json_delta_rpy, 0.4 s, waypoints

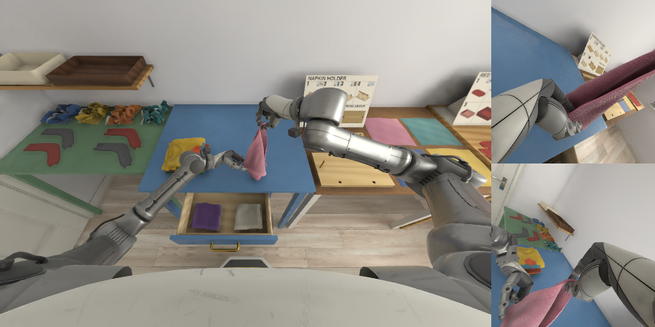R 578 -56 1112, 26 26 -93, 66 65 37, 0, tips 17 42 133, 18 58 134, 7 48 68, -11 47 60. L 541 1 905, -34 -88 -33, -93 26 27, 4, tips 16 -36 134, 17 -65 136, 7 -47 80, -11 -43 71. Base. Head 0 54. Camera 128 0 1500, 58 0 -81, 0 -100 0

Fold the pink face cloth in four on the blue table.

{"right": {"position": {"x": 0.0, "y": 0.0, "z": 0.1}, "thumb": {"thumb_x": 0.7, "thumb_y": 13.1, "thumb_z": -4.9}, "index": {"index_x": 1.9, "index_y": -13.5, "index_z": -5.7}, "middle": {"middle_x": -0.1, "middle_y": -0.6, "middle_z": 0.2}, "ring": {"ring_x": 0.0, "ring_y": 0.1, "ring_z": 0.0}}, "left": {"position": {"x": -0.9, "y": -0.5, "z": 0.2}, "rotation": {"roll": -0.3, "pitch": 0.1, "yaw": -0.3}, "grip": 0.00, "thumb": {"thumb_x": 0.2, "thumb_y": -5.2, "thumb_z": -1.2}, "index": {"index_x": 0.3, "index_y": 5.0, "index_z": -1.6}, "middle": {"middle_x": 0.0, "middle_y": -0.3, "middle_z": 0.4}, "ring": {"ring_x": 0.0, "ring_y": 0.0, "ring_z": 0.5}}, "base": {"forward": 0.1, "left": 0.0, "turn_left": 0.0}}
